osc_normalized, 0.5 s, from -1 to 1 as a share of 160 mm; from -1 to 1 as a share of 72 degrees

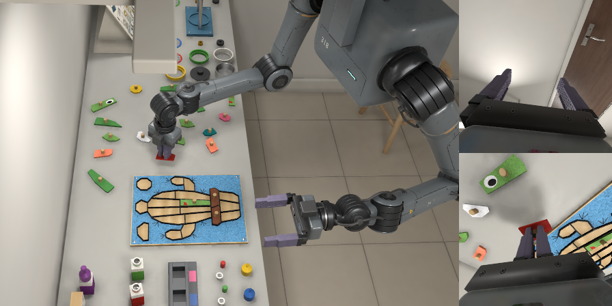R 475 -245 64, 0 0 -100, -58 81 0, 11. L 428 296 399, 97 -26 -3, 26 97 0, 94. Base. Camera 875 893 1470, -32 -57 -75, -91 40 8

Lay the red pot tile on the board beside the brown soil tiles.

[-0.322, 0.601, 0.054, 0.000, 0.002, 0.086, 1.00, 0.000, 0.000, 0.000, 0.000, 0.000, 0.000, -1.00, 0.000, 0.000, 0.000]
